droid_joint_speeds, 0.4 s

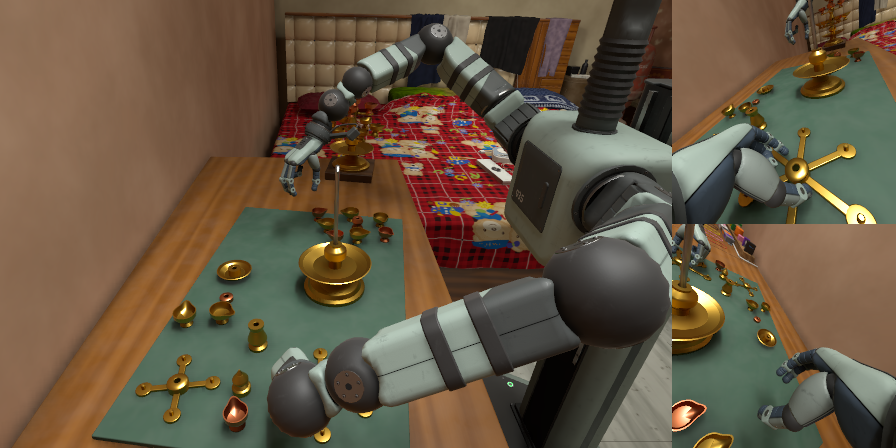R joints 136 39 35 98 22 -18 -49, 562 -179 138, -6 14 -99, 87 50 2, 41, tips 13 12 104, 20 66 105, 5 66 105, -8 34 55. L joints 113 47 31 73 5 -58 -69, 518 273 32, -38 -32 -87, -64 77 -1, 29, tips 13 -10 105, 13 -67 106, 5 -36 62, -8 -34 56. Torso joints 618. Base. Camera 508 693 547, -2 -87 -50, -100 1 2

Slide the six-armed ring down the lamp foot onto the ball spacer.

[0.00, 0.00, 0.00, 0.00, 0.00, 0.00, 0.00, 0.49, 0.000, 0.000, 0.000, 0.000, 0.000, 0.000, 0.000, 0.000, 0.000, 0.000, 0.000, 0.000, -0.01, 0.01, 0.00, 0.03, -0.01, 0.04, -0.01, 0.73, 0.000, -0.011, 0.000, 0.000, 0.011, 0.000, 0.000, -0.001, 0.004, 0.000, 0.000, 0.000, 0.000, 0.000, 0.000, 0.000]
